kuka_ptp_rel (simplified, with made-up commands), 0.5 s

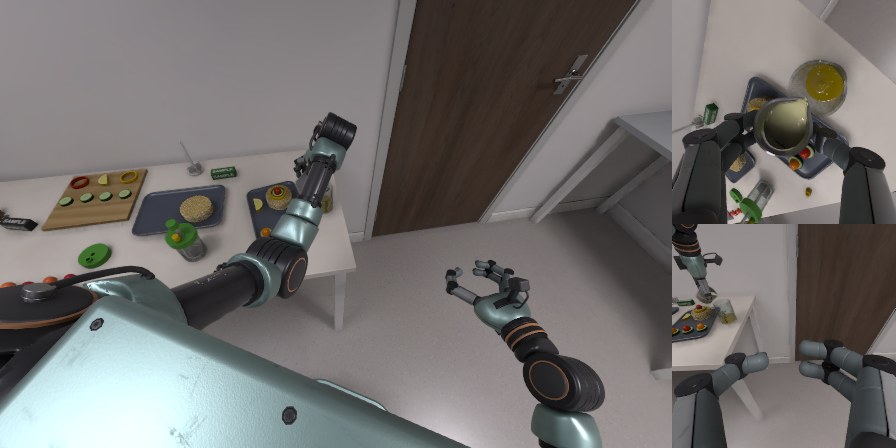R joints -25 10 135 41 -44 59, 463 -148 184, 82 47 -32, 50 -87 0, 29, tips 0 -24 130, 12 22 131, -12 22 131. L joints 39 -5 74 -31 -102 59, 635 299 138, 15 43 -89, -38 -80 -46, 48, tips 0 33 146, 12 -33 147, -12 -33 147. Torso joints 731. Base. Head 20 53. Camera 123 25 684, 57 21 -80, 34 -94 0

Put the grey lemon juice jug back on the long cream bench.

R: GRIP(28.6)
L: PTP_REL {A1 2.34, A2 -1.86, A3 -5.95, A4 -5.95, A5 0.15, A6 -0.34}
L: GRIP(33.7)
